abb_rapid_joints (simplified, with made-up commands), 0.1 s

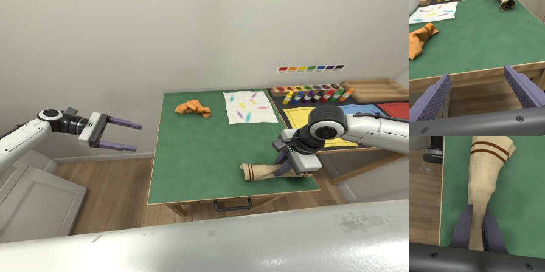R joints 61 75 -80 131 74 -83 -31, 308 -295 834, -3 0 -100, 100 -2 -3, 17. L joints 50 52 -60 60 134 -81 -102, 496 245 856, -2 -88 -47, -100 2 0, 100. Torso joints 363. Base. Head -6 54. Camera 142 -7 1322, 58 -6 -81, -10 -100 0
T_ROB_R: MoveAbsJ [61.3,74.5,-80.0,131.4,74.1,-82.7,-31.5], v10, fine, tool0;
T_ROB_R: g_MoveTo 17.0;
T_ROB_L: MoveAbsJ [49.5,51.8,-60.2,59.8,134.1,-80.6,-101.7], v10, fine, tool0;
T_ROB_L: g_MoveTo 100.1;
Set_torso [363.2];
Set_base [0.0,0.0,0.0];
Set_head [-5.6,54.4];

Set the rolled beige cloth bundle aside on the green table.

T_ROB_R: MoveAbsJ [61.2,74.5,-80.1,131.3,74.0,-82.7,-31.5], v10, fine, tool0;
T_ROB_R: g_MoveTo 56.9;
Set_head [-5.8,54.4];
